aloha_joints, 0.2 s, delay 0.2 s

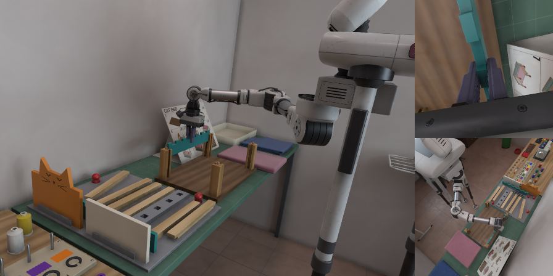R joints 57 96 -93 82 -84 87 -65, 804 -162 912, 0 0 -100, 100 0 0, 12. Torso joints 633. Base. Camera 96 1020 1318, 45 -85 -27, -87 -49 10
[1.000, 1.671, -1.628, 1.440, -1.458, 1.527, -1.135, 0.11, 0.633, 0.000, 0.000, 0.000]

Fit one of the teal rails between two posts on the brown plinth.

[0.991, 1.591, -1.701, 1.434, -1.530, 1.443, -1.131, 0.00, 0.633, 0.000, 0.000, 0.000]
